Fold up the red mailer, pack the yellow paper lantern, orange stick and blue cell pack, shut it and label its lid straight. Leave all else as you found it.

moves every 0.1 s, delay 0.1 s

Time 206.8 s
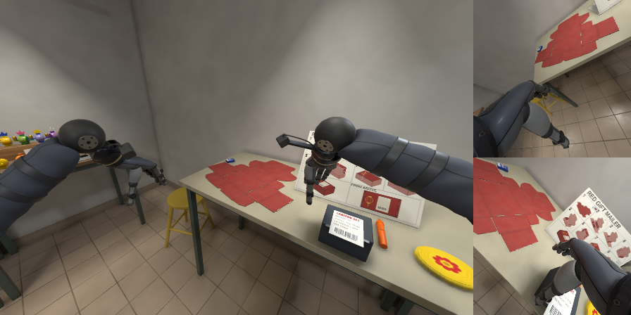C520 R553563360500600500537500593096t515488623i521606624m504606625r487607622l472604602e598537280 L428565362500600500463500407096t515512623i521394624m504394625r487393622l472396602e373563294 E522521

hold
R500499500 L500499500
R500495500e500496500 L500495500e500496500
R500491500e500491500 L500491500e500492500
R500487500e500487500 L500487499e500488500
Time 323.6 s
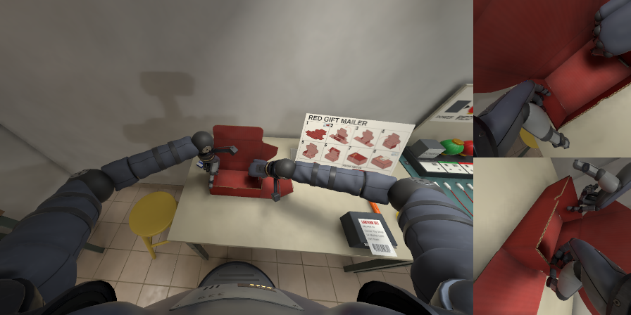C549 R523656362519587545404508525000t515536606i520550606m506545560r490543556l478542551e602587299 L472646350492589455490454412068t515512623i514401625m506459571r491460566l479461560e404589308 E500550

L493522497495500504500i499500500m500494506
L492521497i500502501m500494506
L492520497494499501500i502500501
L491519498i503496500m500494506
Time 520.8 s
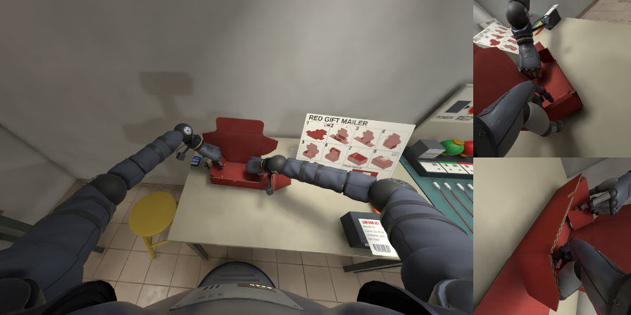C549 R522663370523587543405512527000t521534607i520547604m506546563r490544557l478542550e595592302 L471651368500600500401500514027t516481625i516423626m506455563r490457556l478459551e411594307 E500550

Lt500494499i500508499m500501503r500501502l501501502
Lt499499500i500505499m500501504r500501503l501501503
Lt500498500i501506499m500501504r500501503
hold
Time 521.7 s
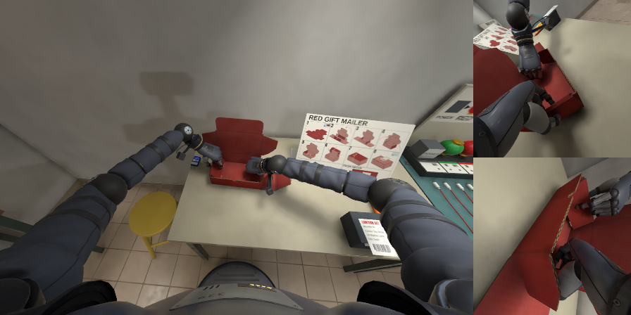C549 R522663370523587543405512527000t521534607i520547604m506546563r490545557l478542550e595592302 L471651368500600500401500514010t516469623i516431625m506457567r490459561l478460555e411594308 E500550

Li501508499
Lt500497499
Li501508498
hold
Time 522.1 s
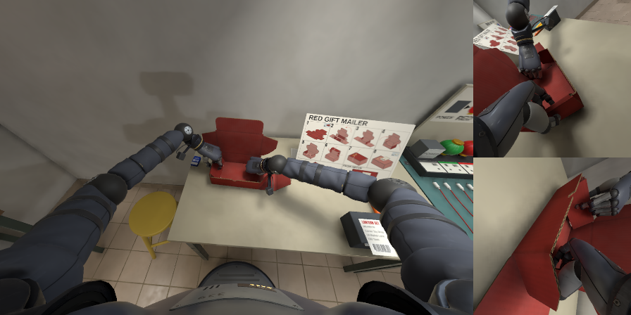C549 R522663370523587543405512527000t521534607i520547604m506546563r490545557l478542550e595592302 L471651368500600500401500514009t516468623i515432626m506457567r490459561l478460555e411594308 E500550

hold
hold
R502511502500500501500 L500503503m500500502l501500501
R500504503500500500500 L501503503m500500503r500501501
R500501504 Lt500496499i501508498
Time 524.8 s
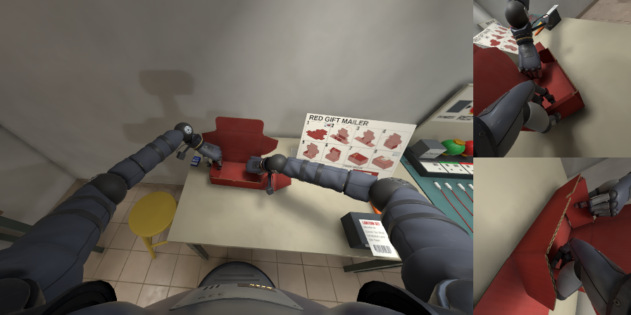C550 R521662369524587543405513527000t521534607i520547605m506546563r490544557l478542551e595591301 L471651368500600500401500514005t519466623i522436625m507455566r490458558l478459553e410594306 E500550

Lt503472487i505529487m500500499r500500499
L499502500500500497500t504473488m500500499r500499499l501500499
L498501500499500492500t503477491i504525490m500500498r500499498
L498501501498500488500t503480492i504522492l500499499
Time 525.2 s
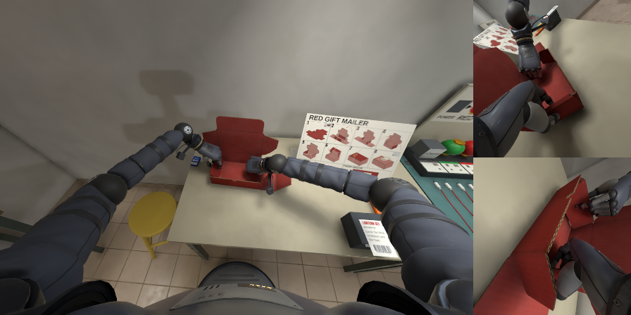C550 R521662369524587543405513527000t521534607i520547605m506546563r490544557l478542551e595591301 L471651368502600500401502514005t515465623i515436625m507455564r490458558l478459552e410594306 E500550

L498501501498499486500t503482494i504520493
L498501500499499486500t503484494i504519493
L497502500499500486500t502486495i502518494
L498502500498500489500t502487496
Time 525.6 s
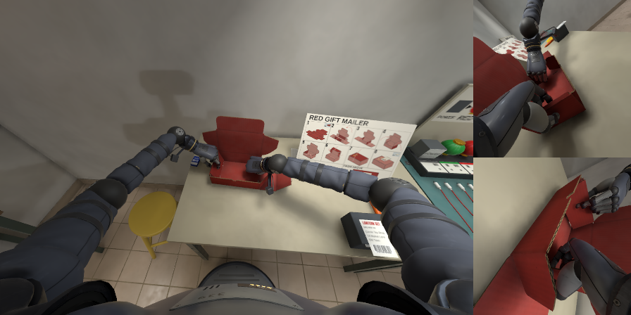C550 R521662369524587543405513527000t521534607i520548605m506546563r490544557l478542551e595591301 L470651368521598498403521513004t515465623i517436625m507455563r490457556l478458551e410597304 E500550

Lt502488496i502517494
Li503517494
L501501500500500499500
Lt502489497i502516495
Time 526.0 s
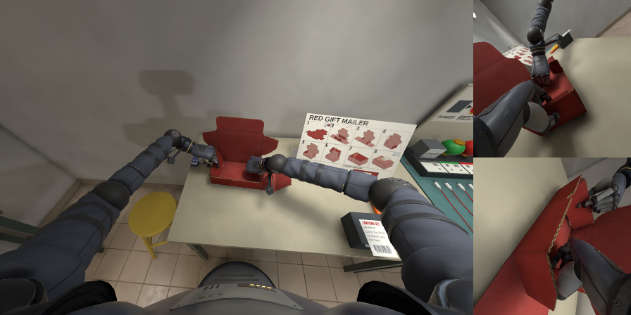C550 R521662369524587543405513527000t521534607i520548605m506546563r490544557l478542551e595591301 L470651368530595496406531513004t515464622i516435625m507455563r490457556l478458551e411599303 E500550

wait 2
L500503499
L500507499
L500510499
L500512499
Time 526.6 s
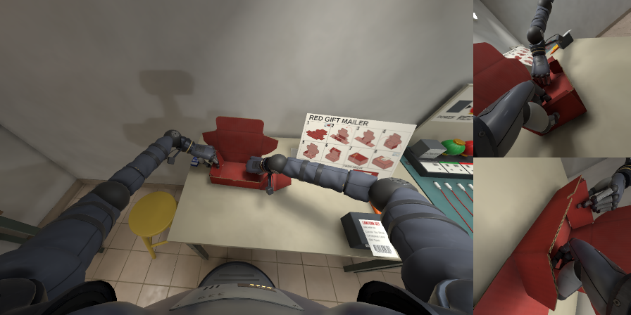C550 R521662369524587543405513527000t521534608i520547605m506546563r490544557l478542551e595591301 L470651368531595497406531513004t515464623i516435625m507455562r490457556l478458551e411599303 E500550

L500513499
L500514499
L500515499
L499516499
hold
L499515499498500501500
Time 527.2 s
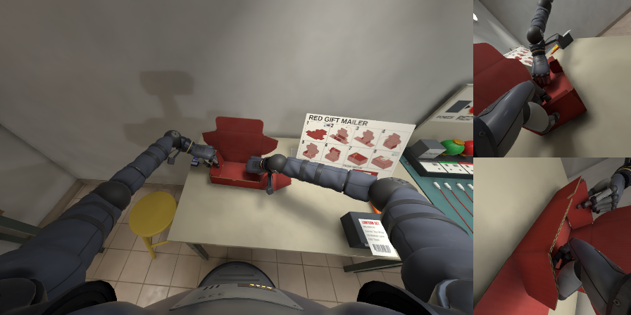C549 R521662370524587543405513527000t521534608i520547606m506546564r490544557l478542551e595591302 L470651369532595497406532513004t516464622i516435625m507454562r490457556l478458551e412599304 E500550

hold
hold
L500502502500500500500
hold
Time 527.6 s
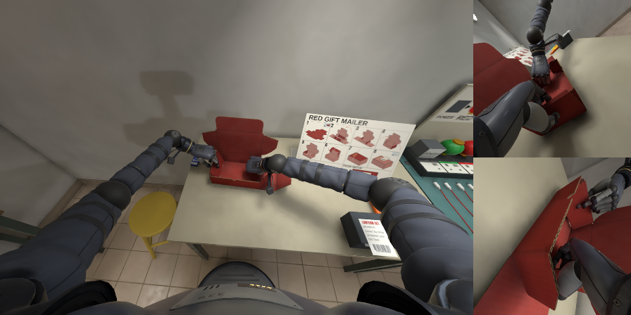C549 R521662370524587543405513527000t521534608i520547606m506546564r490544557l478542551e595591302 L470651369531595497406531514004t516464622i516435625m507454562r490457556l478458551e412599304 E500550

Rt500524485i503486488
L500502500
hold
L500500500500500500500
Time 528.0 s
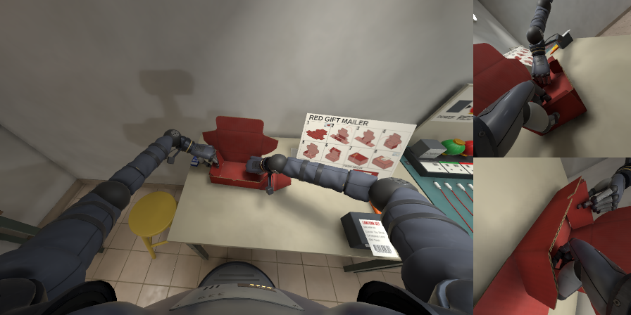C550 R521662369524587543405513527000t521534608i520547606m506546564r490544557l478542551e595591301 L470651369531595497406531514004t515464623i516435625m507455563r490457556l478458551e412599304 E500550

hold
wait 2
L500500500500500500500
hold
hold
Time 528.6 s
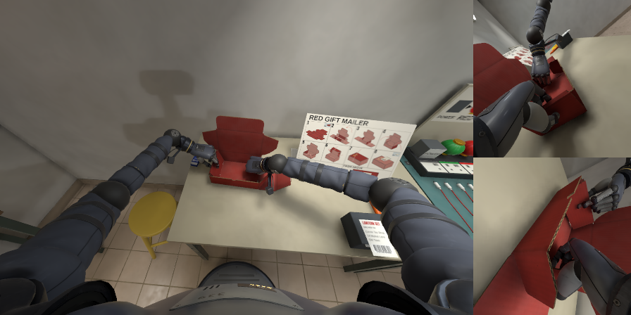C550 R521662369524587543405512527000t521534608i520548606m506546563r490544557l478542551e595591301 L470651369530595497406530514004t515464623i516435625m507455563r490457556l478458551e411599303 E500550

hold
Lt501491497i502514495
Lt501496499i501507498
Lt500501500i500499500
Lt500502500i500498500
Lt500503500i500498500
Lt500504500i500498500
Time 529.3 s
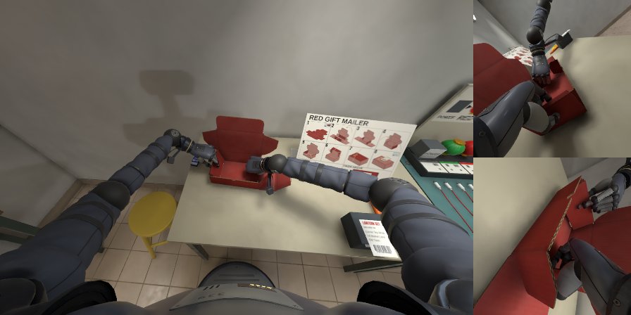C550 R521662369524587543405513527000t521534608i520548606m506546563r490544557l478542551e595591301 L470651369530595497406530514007t515466623i516432626m507455563r490457556l478458551e411599303 E500550

Lt500507501i500498500m500501504r500502502l500501501
Lt500507501i499498499m500501506r500501504l501503503
Lt500506501r500503505l500501503
Lt500504501m500500504r500501506l501501505
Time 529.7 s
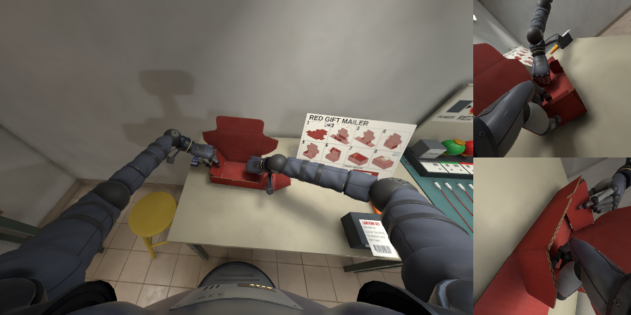C550 R521662369524587543405513527000t521534608i520547606m506546563r490544557l478542551e595591301 L470651369531595497406531514015t515472623i516428626m507456566r490459558l478459552e411599303 E500550

Lm500502507l501501504
Lm499501508r500499503l500500503
Li500502500m499500508r500500502l500500502
Lm499498506r500500502l500500502
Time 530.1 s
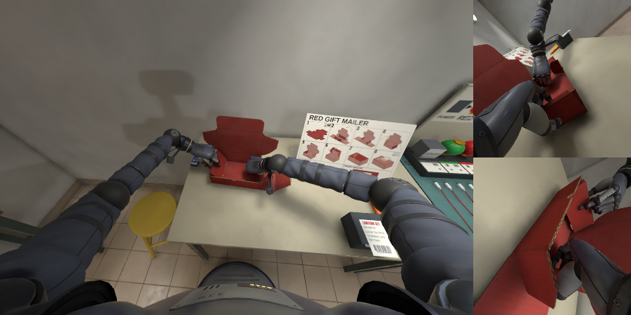C550 R521662369524587543405513527000t521534608i520547606m506546563r490544557l478542551e595591301 L470650369531595498406531514019t515476624i515427625m507459571r490460564l479461557e411599303 E500550

Li500503500m500497506
Li500504500m500496506
Li500505500
hold
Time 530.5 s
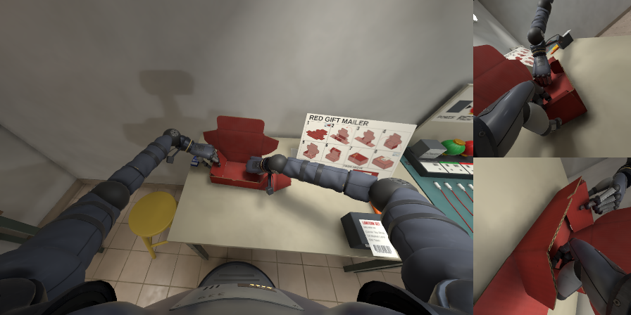C550 R522662369524587543405513527000t521534608i520548606m506546563r490544557l478542551e595592301 L470650369531595498406531514020t515476624i515426625m506457575r490460566l478461559e411599303 E500550

L501503499499500501500i501506500
L501506499498500501500i501506499m500498503
L501510499i501507499
L501513499499500501500m500498503
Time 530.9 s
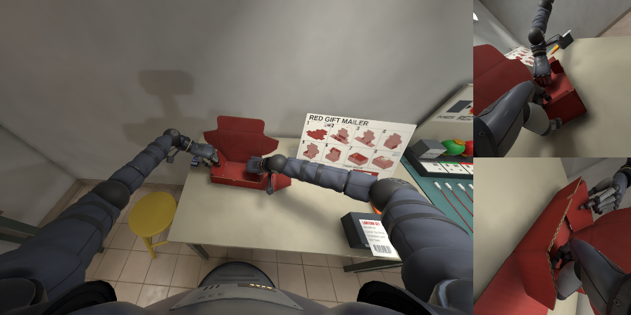C550 R522662369524587543405512527000t521534608i520548606m506546564r490544557l478542551e595592301 L470650369531595497406531513020t515476624i515427626m506456575r490460566l478461559e412599304 E500550

L500516499m499499503
L500519499i501506499
L500521499
L499523499m500501506
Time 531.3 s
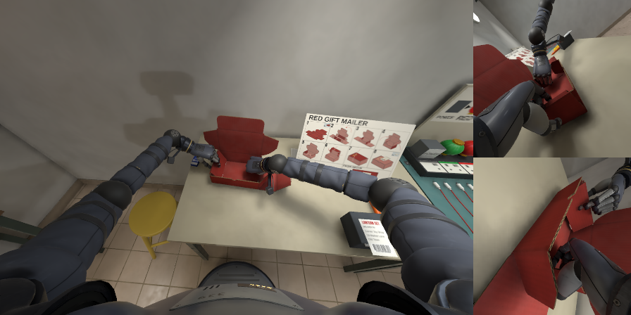C549 R522662370524587543405513527000t521534608i520547606m506546564r490544557l478542551e595592302 L470651370533594498406533513020t515476624i515429626m506455572r490460566l478461559e413599305 E500550

L499524499i500505499
L498524499
L498525499m500501508
Lm500501509
Li500503500m500502510
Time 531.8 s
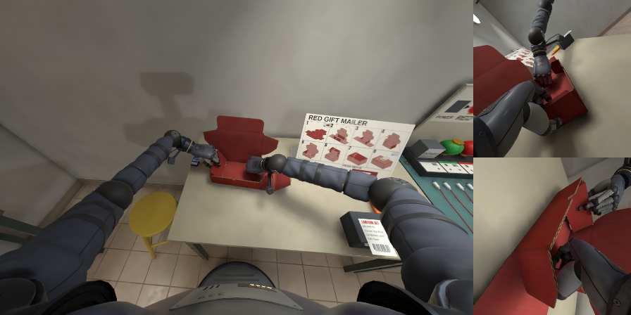C549 R522662370524587543405513527000t521534608i520547606m506546564r490544558l478542551e595592302 L470651371533594499407533514019t515476624i515430625m506455570r490460566l478461559e413599305 E500550

hold
hold
hold
L499525498
L501526496i500503500m500500510
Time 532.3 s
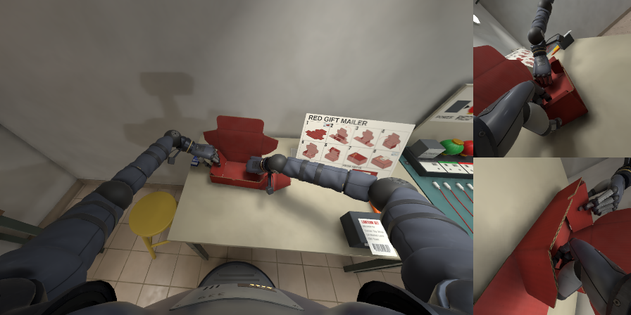C549 R522662370524587543405513527000t521534608i520547606m506546564r490544558l478542551e595592302 L470651371533594499407533514018t515476624i515430625m506457571r490460566l478461559e413599306 E500550

L503527495i500502500m500500511
L504527494
L503527494
hold
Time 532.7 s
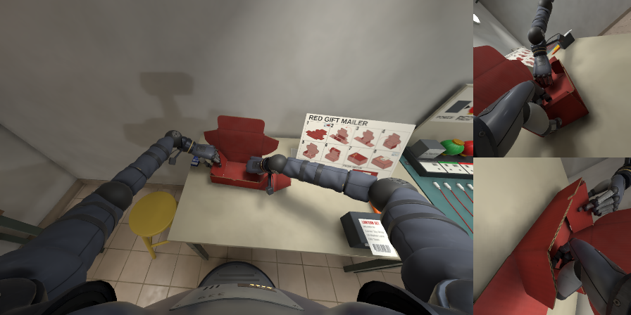C549 R522662370524587543405513527000t521534608i520548606m506546564r490544557l478542551e595592302 L472651370533594499406533513017t515476624i515430626m507458569r490460566l478461559e413600305 E500550

Li499501499m499499514
hold
Li500500499
Rt501524485i504486487 Lm499499515
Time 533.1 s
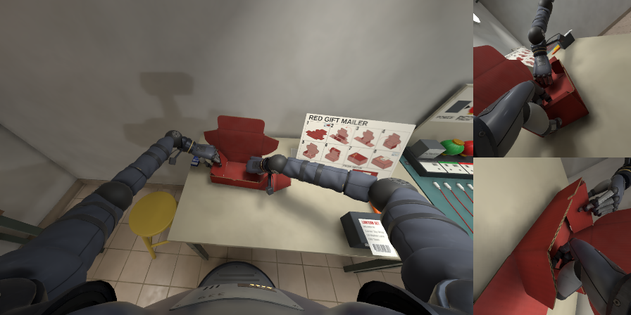C549 R522662370524587543405513527000t521534608i520548606m506546564r490544557l478542551e595592302 L472651370533594499406533513017t515476624i514430625m506458569r490460566l478461559e413600305 E500550

Lm499498516
Li500501500
Lm500497516
Lt500496500i500499501m500497511
